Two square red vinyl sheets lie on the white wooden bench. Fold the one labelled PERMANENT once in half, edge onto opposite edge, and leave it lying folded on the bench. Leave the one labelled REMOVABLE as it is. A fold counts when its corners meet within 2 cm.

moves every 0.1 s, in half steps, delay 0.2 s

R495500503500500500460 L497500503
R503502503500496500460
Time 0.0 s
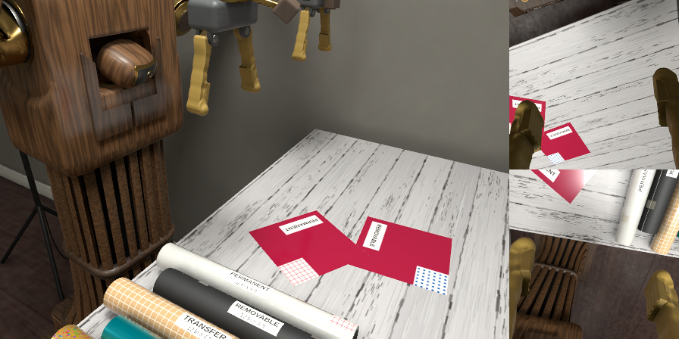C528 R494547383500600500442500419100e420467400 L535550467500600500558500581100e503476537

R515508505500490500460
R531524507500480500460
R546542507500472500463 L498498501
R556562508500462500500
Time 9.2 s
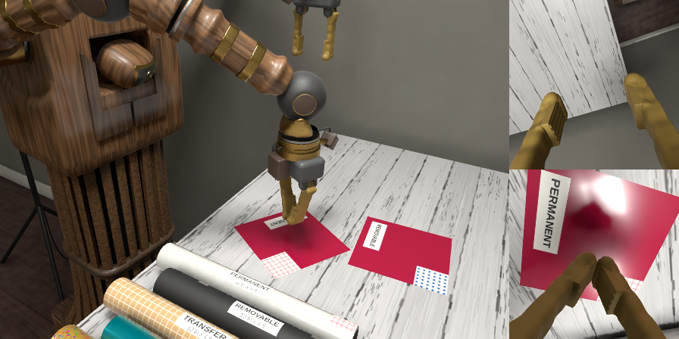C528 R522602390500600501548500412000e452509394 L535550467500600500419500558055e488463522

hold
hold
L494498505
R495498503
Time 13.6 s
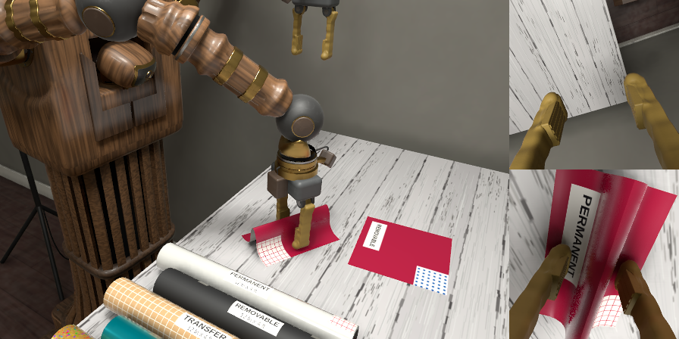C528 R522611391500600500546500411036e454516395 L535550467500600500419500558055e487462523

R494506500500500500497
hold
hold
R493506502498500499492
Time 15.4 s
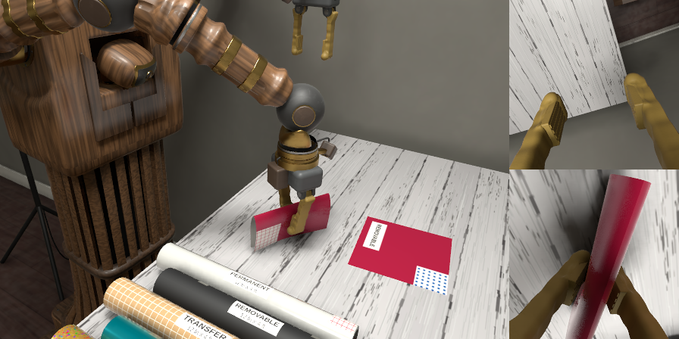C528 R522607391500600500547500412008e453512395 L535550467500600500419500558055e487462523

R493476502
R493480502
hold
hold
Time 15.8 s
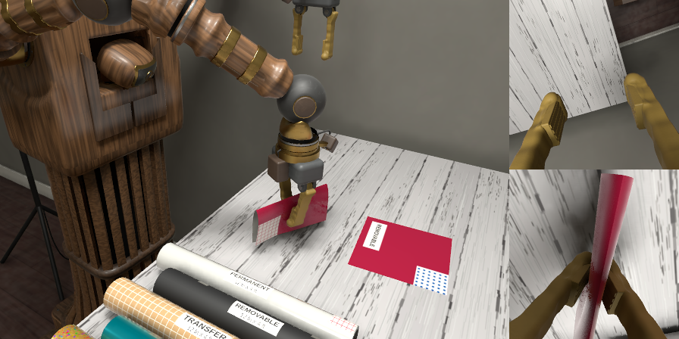C528 R521603391500600500546500411002e452510395 L535550467500600500419500558055e487462523

hold
hold
R492480500501496496500 L487500488498500501500
R485464494505494491500 L476500470493500504500e532518470
R467444478511488484500 L459502442488500507500e535520460
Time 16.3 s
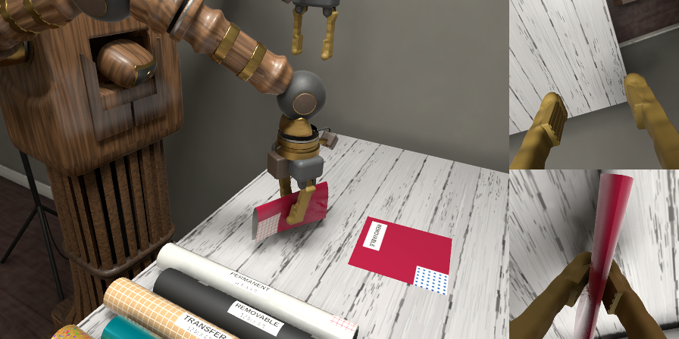C528 R521602391500600500546500411002e452509395 L535550467500600500419500558055e487462523

R443432460518486480500 L443502416485500510500e537522453
R420432445522482475500 L430502398481500513500
R404438436525480472500 L423502385479500515500
R393448431526478470500 L421502380476500516500
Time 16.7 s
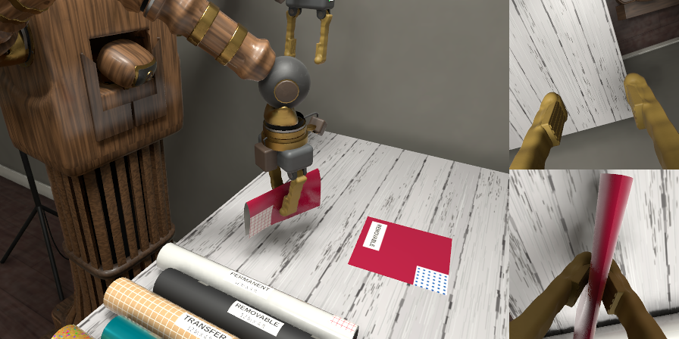C528 R515593386509599508553502415002e442498385 L528551456495600493419500558055e488463520

R389454430528478471500 L421502380476500516500
R386460427525478472500 L419502378476500518500e540532428
R384464426525478472500e352554379 L419502378476500518500e541536427
R382466425525478472500e350570393 L419500378474500517500e541540425
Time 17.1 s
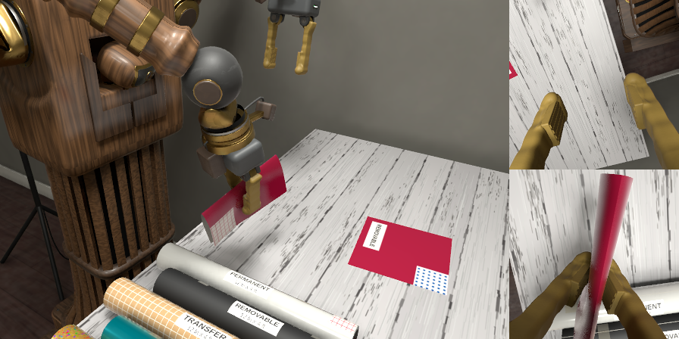C528 R499586375523594523563504422002e418492365 L516551437487597482419500558055e490464512

R383470424525478472500 L419500378474500517500e536540421
R381470423527478473500 L419500378475500515500e533544418
R382468425525478472500 L419500378476500516500e531546415
R385466430524478474500 L419500380476500516500
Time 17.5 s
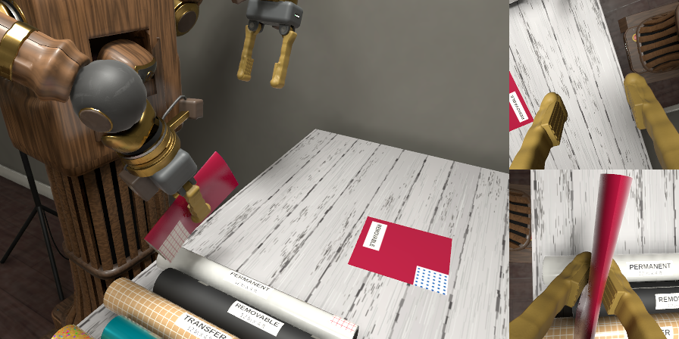C528 R481581363534586539572503431002e390501350 L504552418478593470419500558055e492467503

R393462439522480475500 L419500380476500518500
R416460458518484480500 L419500380474500517500
R446460480515488486500 L421500379474500517500
R471468493509492492500 L421500379475500515500
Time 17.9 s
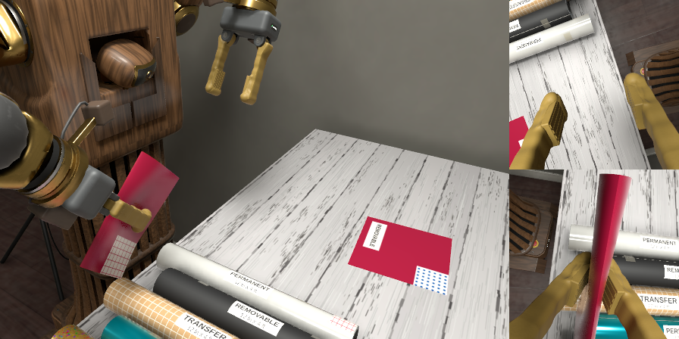C528 R465576353541575553579500439002e369512346 L492552399470587460419500559055e493472492

L421502379475500515500
R493490502502498499500 L424504384476500516500e514578410
L429506393477498514500e515582415
L442506416481498513500
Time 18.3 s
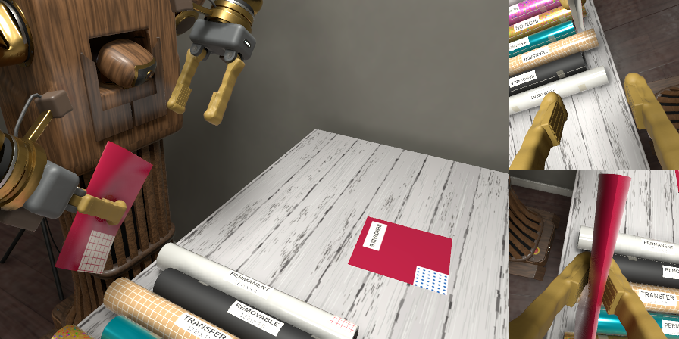C528 R462572352541571557581499442002e365514346 L480553380463578450419500559055e493479480

L457508439485498508500
L473506465490500505500
hold
hold
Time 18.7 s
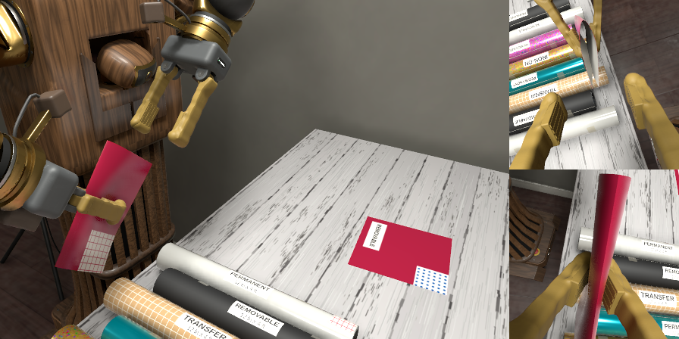C528 R462572352542571557581499442002e365514346 L472554368459572443419500558055e493485472

hold
L498498501
hold
hold
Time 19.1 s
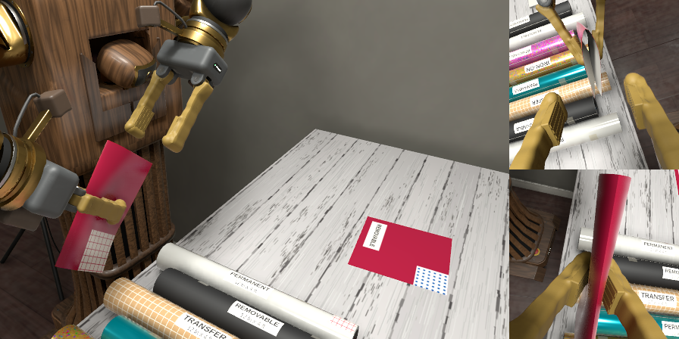C528 R462572352541571557581499442002e365514346 L471554367459571443419500558055e493486472

hold
R493498502
hold
hold
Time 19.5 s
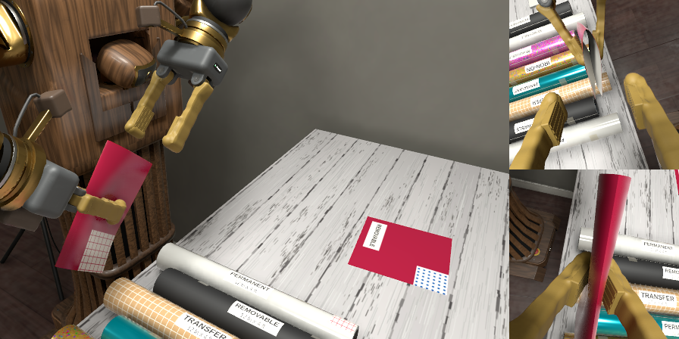C528 R462572352541571557581499442002e366514346 L472554367459571442419500558055e493486472

hold
L493508494
L488520484500500500495
L479536471
L473544465500500500491
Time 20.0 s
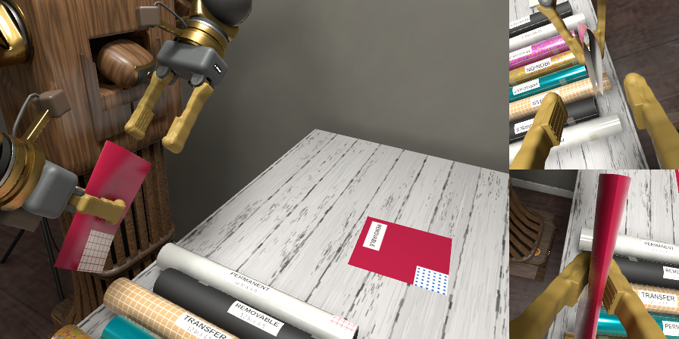C528 R461572352541571557581499442002e365515346 L471555367459571442419500558055e493486471

L469546464
L472540469500498500490
L479528479
L485518487
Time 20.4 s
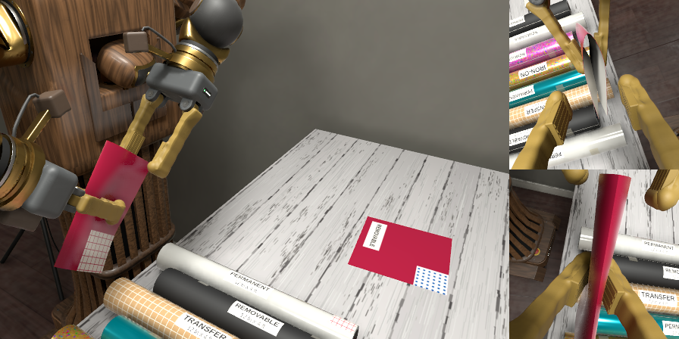C528 R461572352541571557581499442002e365515346 L467562360459571443419500559036e491493464

hold
hold
hold
L498498501500500500465
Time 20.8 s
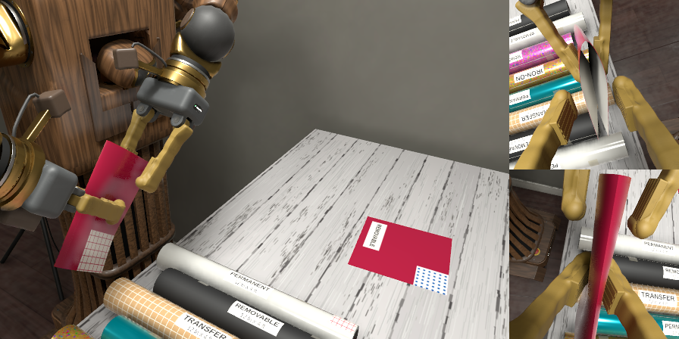C528 R461572352541571557581499442002e365515346 L466565359459571443419500558035e489494462

hold
L497498503
hold
hold
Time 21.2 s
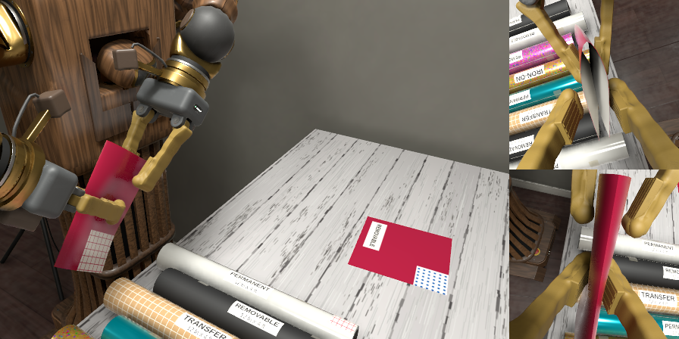C528 R461572352541571557581499442002e365515346 L466565358459571443419500558014e489495462

hold
R495498503500500500538
hold
hold
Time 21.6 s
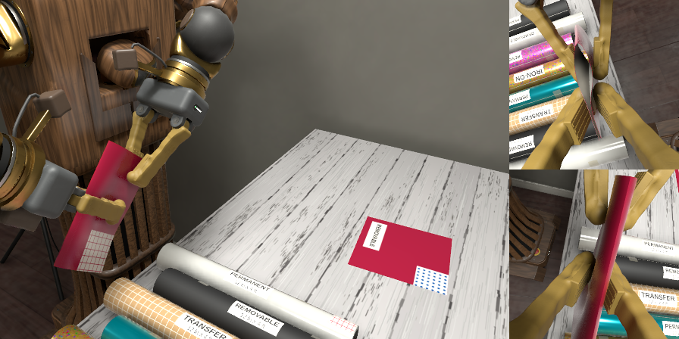C528 R462572352541571557581499442005e365515346 L466565358459571443419500558001e489495462

hold
hold
hold
R494494500500500500505
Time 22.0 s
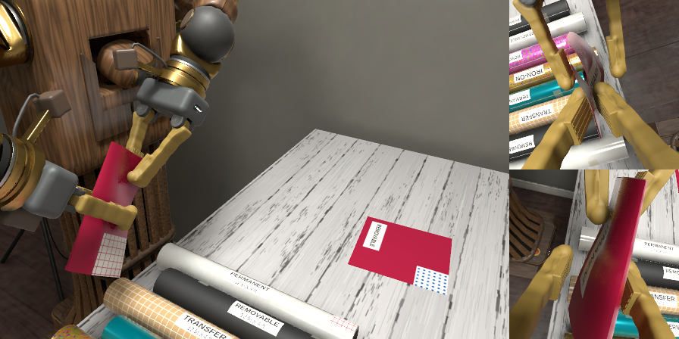C528 R462572352541571557582499442040e365515346 L466565358459571443419500558001e489494462

R488482492499502502500
R482466484
R476446476
R474430474500500500490
R477418479
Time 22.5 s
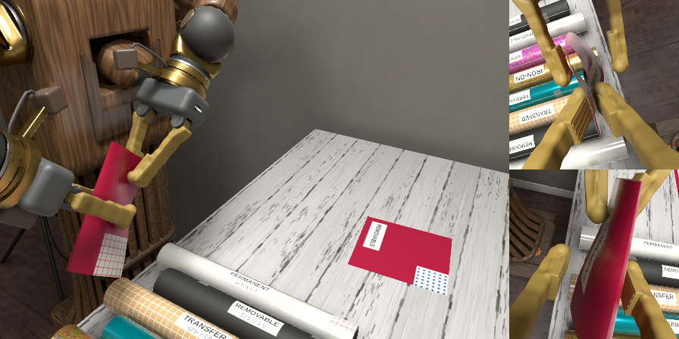C528 R460569351541571557581500442045e364514346 L466565358459571443419500558001e489494462

R483414487500500500470
R494424500
R502440513501500502475
R506464521
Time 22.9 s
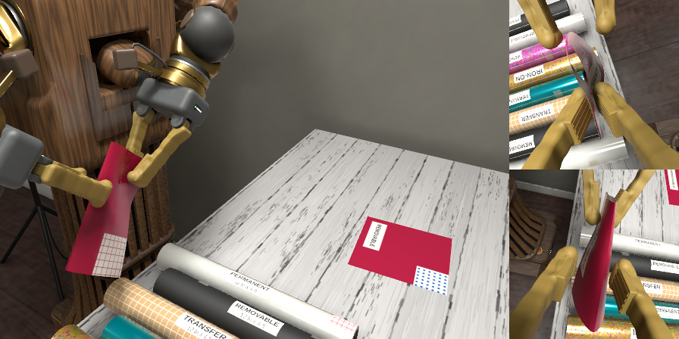C528 R458559347542571557581499441025e362512347 L466565358459571443419500558001e489494462

R508482521
R504494516500500500500
hold
hold
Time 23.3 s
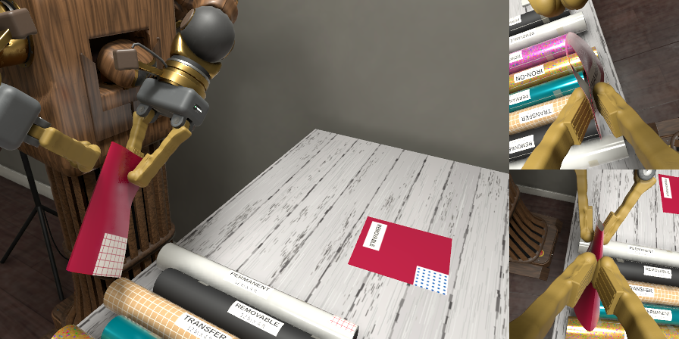C528 R459552349541571557581500442000e363509348 L466565358459571443419500558001e489494462

hold
hold
R498500508
R501502511
R504508516
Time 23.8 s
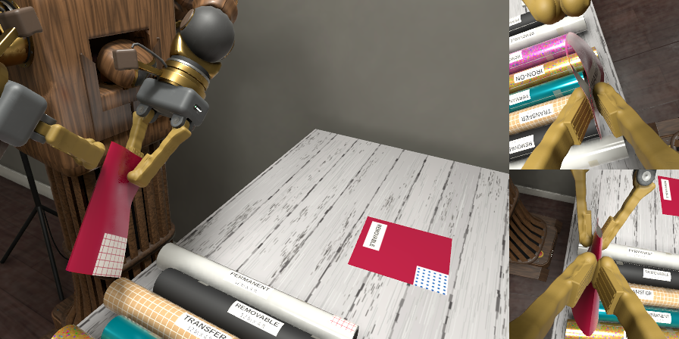C528 R460552350541571557581500442000e363509348 L466565358459571443419500558001e489494462

R506512516
R506514516
R504514516
R506514516
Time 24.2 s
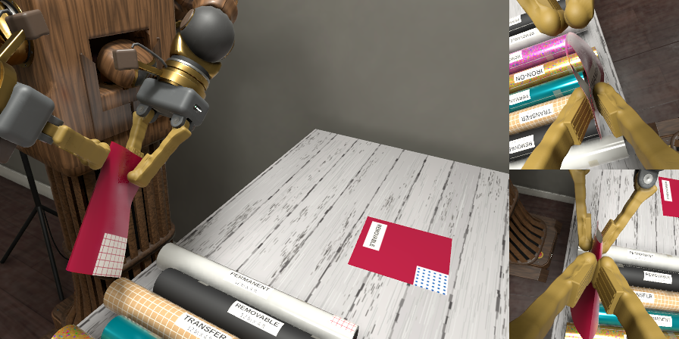C528 R461553351541571557581500442000e363509348 L466565358459571443419500558001e489494462

R506516516
R506518516
R506518516
hold
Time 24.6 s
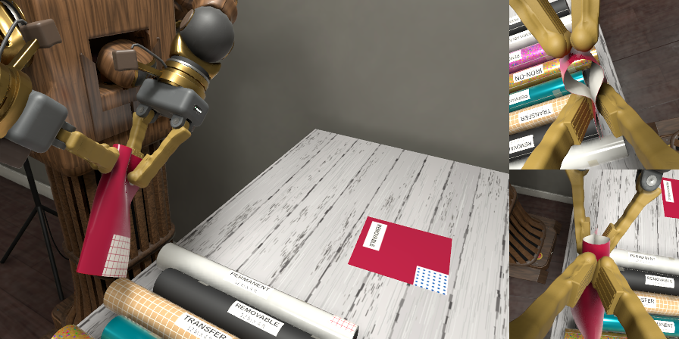C528 R463555354541571557581500442000e365509348 L466565358459571443419500558001e489495461

R499508510
R498502506
hold
hold
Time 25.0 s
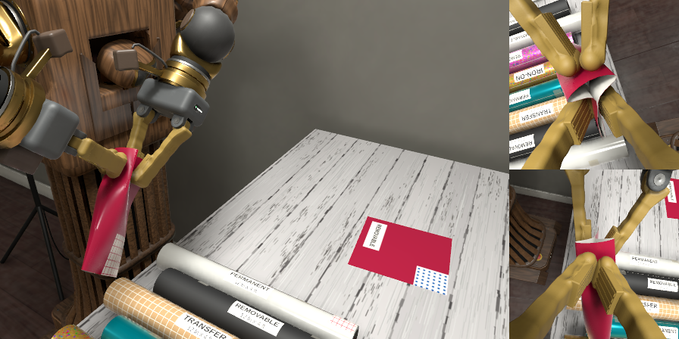C528 R463557355541571557581500442000e365509348 L466565358459571443418500558001e489494462

R491490495
R485482487500500500530
R480474477
R475470472500500500540
R473480471500500500540
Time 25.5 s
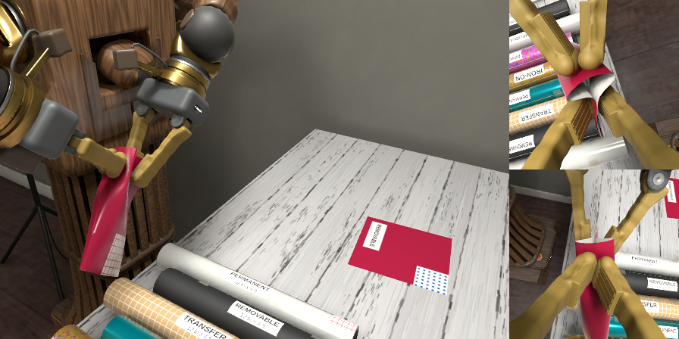C528 R463557355541571557581500442000e365509348 L466565358459571443419500558001e489494462

R473494471500500500540
R474514476500500500536
R479534479
R488552492
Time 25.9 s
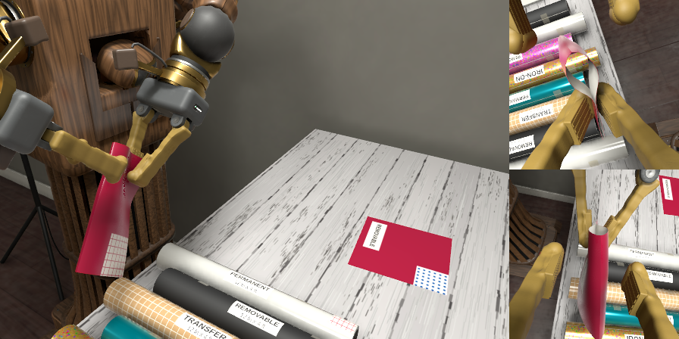C528 R460554350541571558581500442064e363509348 L466565358459571443419500558001e489494462

R496566505500500500485
R505570518
R510564524500500500468
R510550524
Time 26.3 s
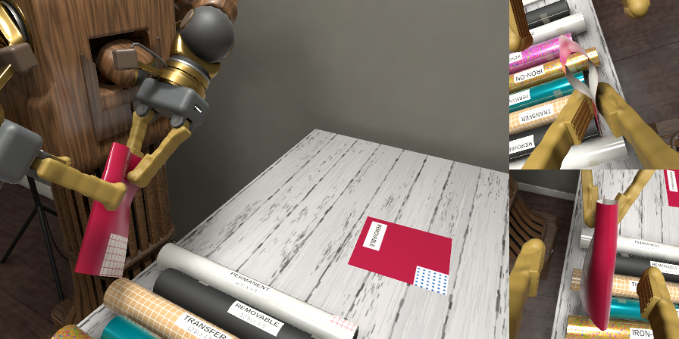C528 R458561348541570558581500442082e363512347 L466565358459571443419500558001e489494462

R508534521498500501461
R506520516
R502512513
R500506508500502500500
